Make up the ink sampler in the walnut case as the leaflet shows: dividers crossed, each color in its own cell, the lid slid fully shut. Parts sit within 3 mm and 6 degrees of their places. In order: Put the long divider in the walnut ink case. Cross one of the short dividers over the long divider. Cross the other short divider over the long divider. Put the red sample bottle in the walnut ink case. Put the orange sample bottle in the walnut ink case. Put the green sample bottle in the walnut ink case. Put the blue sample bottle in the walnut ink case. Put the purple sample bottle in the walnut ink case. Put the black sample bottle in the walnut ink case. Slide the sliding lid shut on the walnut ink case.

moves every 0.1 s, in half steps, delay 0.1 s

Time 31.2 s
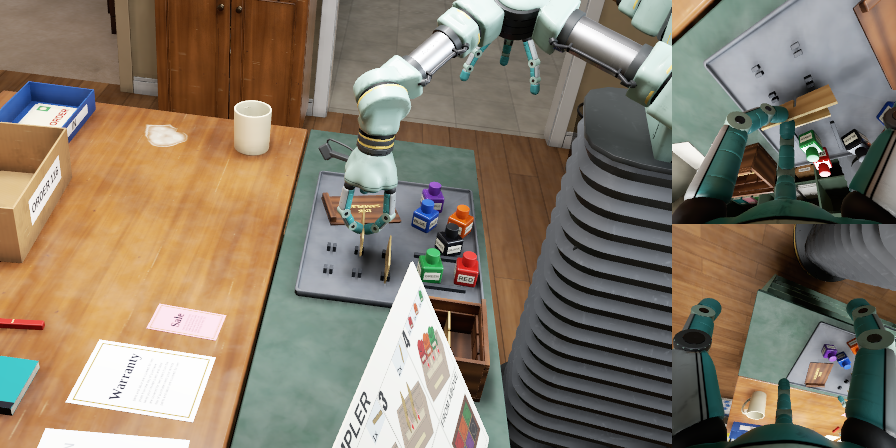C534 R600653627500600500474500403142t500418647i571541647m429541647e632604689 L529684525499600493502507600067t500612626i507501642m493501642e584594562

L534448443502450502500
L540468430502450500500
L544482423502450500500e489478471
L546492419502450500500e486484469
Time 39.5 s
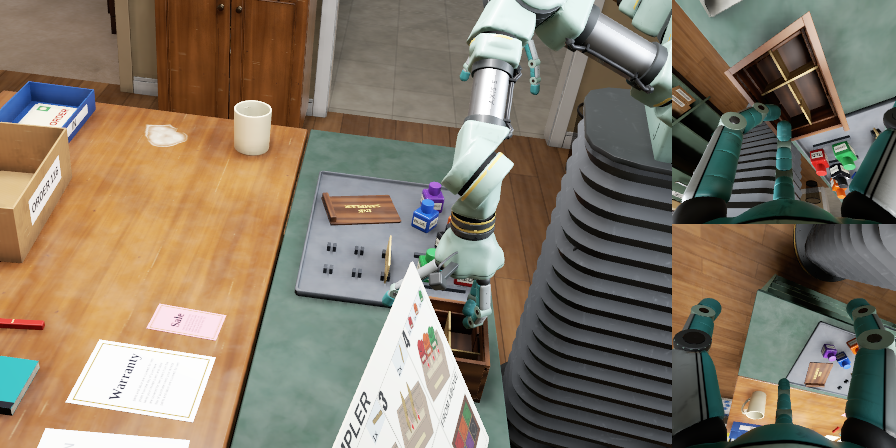C534 R600653627500600500474500403142t500418647i571541647m429541647e632604689 L564682473512599498401512512077t500612626i512494646m488493647e574579523

L509490598502528498500
L508496575502540498500
L509498559502548498500
L506500550502552500500
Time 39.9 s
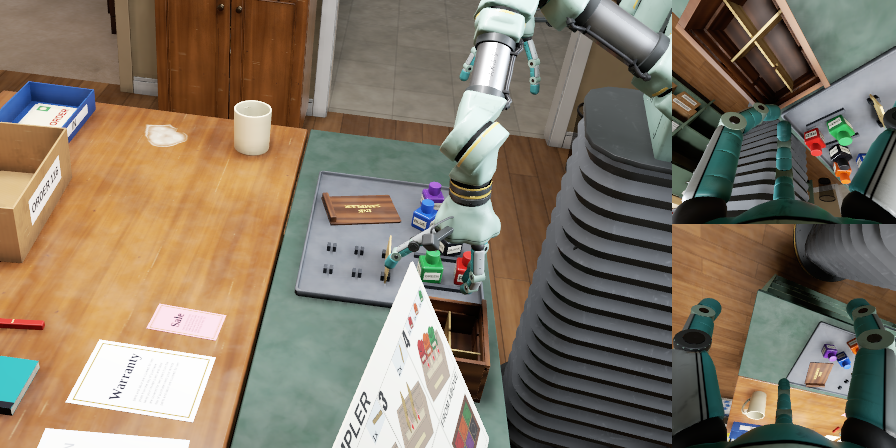C534 R600653627500600500474500403142t500418647i571541647m429541647e632604689 L565680488512599497404512527077t500612626i512494646m488493647e579575537

L507498548502554500500
L505498548502554500500
L505498548502554500500e522492535
L503498547502554500500
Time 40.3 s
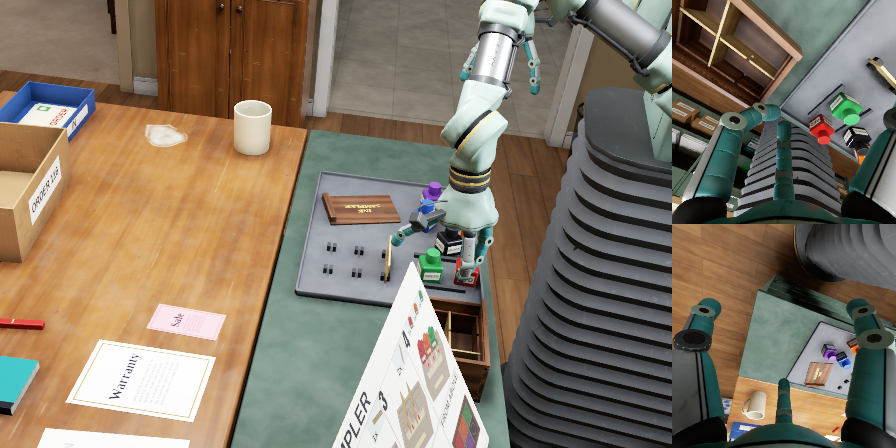C534 R600653627500600500474500403142t500418647i571541647m429541647e632604689 L566680495510599494416512553077t500612626i512494646m488493647e583574544

L501498545504554501500
L499498545504554501500
L499498545504554501500
L497500546502554500500
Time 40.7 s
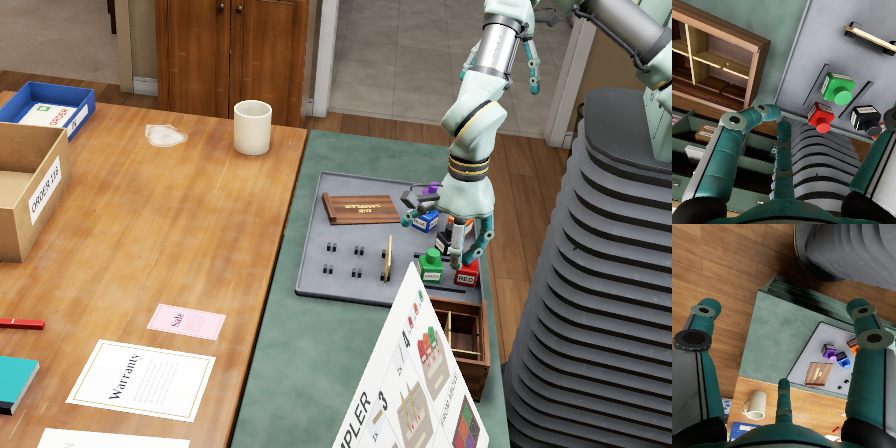C534 R600653627500600500474500403142t500418647i571541647m429541647e632604689 L566680503508599493435511575077t500612626i512494646m488493647e586572549

L495500546502554500500
L491500545502554502500
L488498542504554503500e517496520
L486500542504554503500e513488509
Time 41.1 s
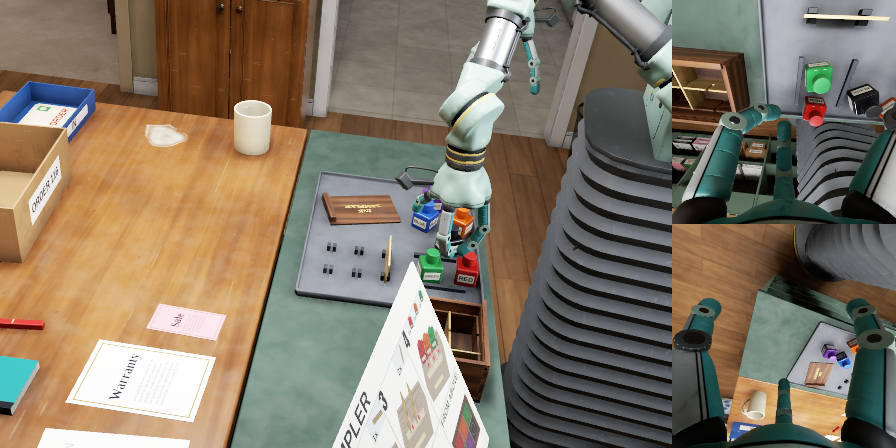C534 R600653627500600500474500403142t500418647i571541647m429541647e632604689 L564681510506600492459510591077t500612626i512494646m488493647e590572554

L482500539504554503500e509490504
L484500531502544500500e505496505
L488498518502530500500e503502505
L495498507e499504504
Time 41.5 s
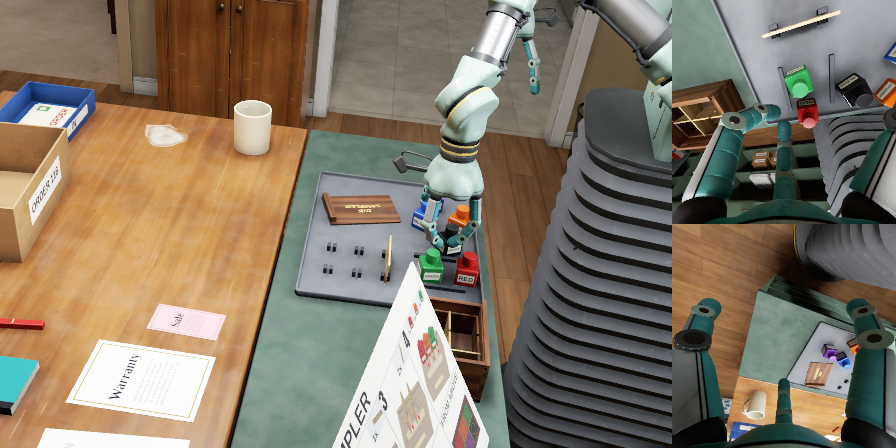C534 R600653627500600500474500403142t500418647i571541647m429541647e632604689 L562681516503600492484508598077t500612626i512494646m488493647e592570556

Le498504502
hold
hold
hold
hold
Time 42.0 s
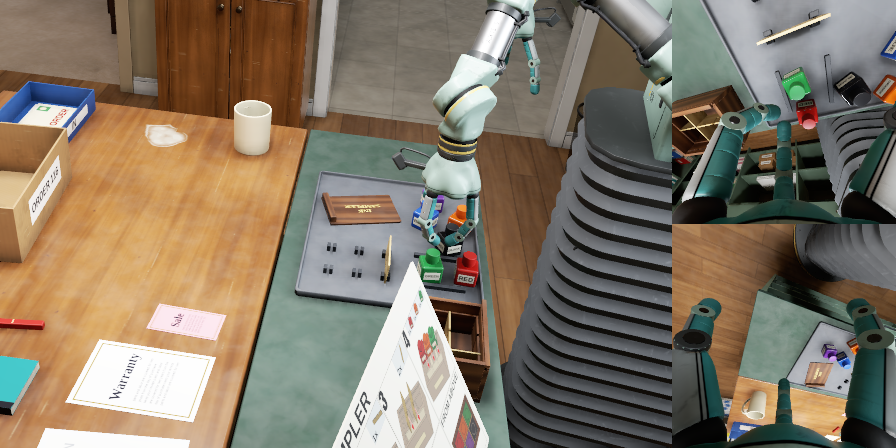C534 R600653627500600500474500403142t500418647i571541647m429541647e632604689 L561681517502600493489508599077t500612626i512494646m488493647e592570556

hold
hold
L503498496
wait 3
L472498507500504502500
L440496517500508502500
L405496526500512502500
L386492533500514500500e470546496
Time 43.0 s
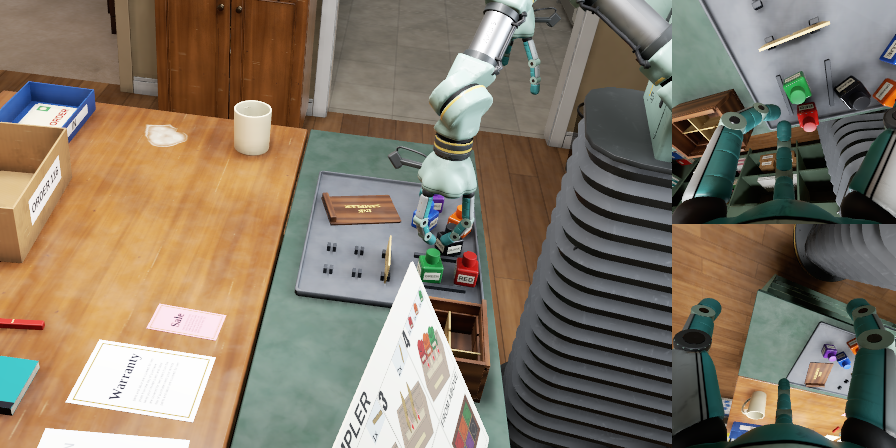C534 R600653627500600500474500403142t500418647i571541647m429541647e632604689 L558681517501600492490508599077t500612626i512494646m488493647e591571557

L376480539502516500500e469542490
L380462542502516500500e472532484
L396434543502518502500e482514486
L416412545500518502500e494496489
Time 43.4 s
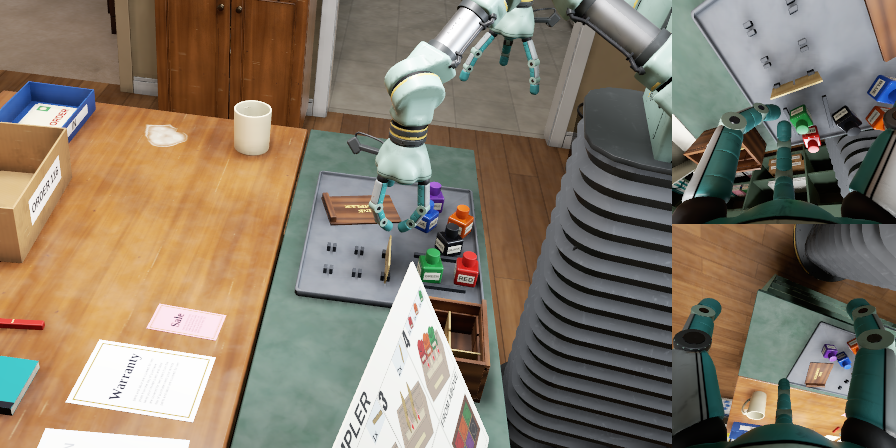C534 R600653627500600500474500403142t500418647i571541647m429541647e632604689 L539679523501600493498507600077t500612626i512494646m488493647e588577556

L437398541500516502500
L454402536500514502500
L473428523
hold
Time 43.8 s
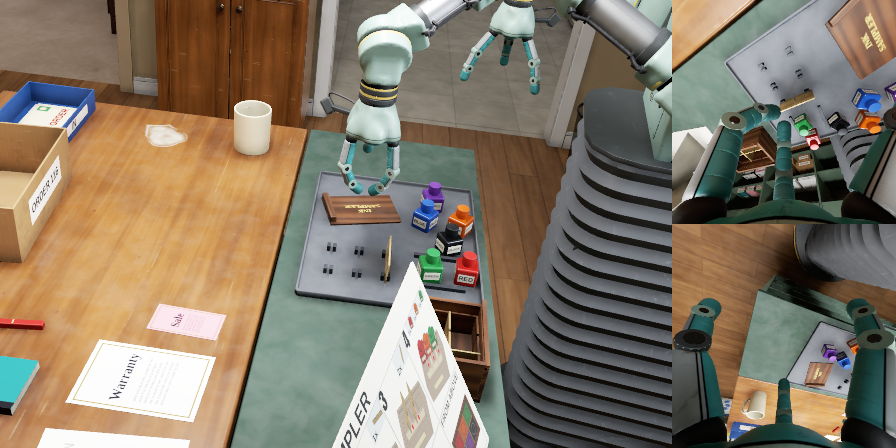C534 R600653627500600500474500403142t500418647i571541647m429541647e632604689 L527665530500600493507507599077t500612626i512494646m488493647e588575555

hold
hold
hold
L502496498
